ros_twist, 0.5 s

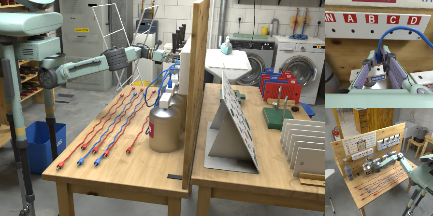R 812 314 1090, 99 0 -11, 0 -100 2, 17. Base. Camera 994 -1383 1458, -15 92 -36, 98 17 3

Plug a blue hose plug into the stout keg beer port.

twist: {linear: {x: 0.000, y: 0.000, z: -0.022}, angular: {x: -0.01, y: -0.01, z: 0.00}}
gripper: {position: 0.000}
cmd_vel: {linear: {x: 0.000, y: 0.000}, angular: {z: 0.000}}
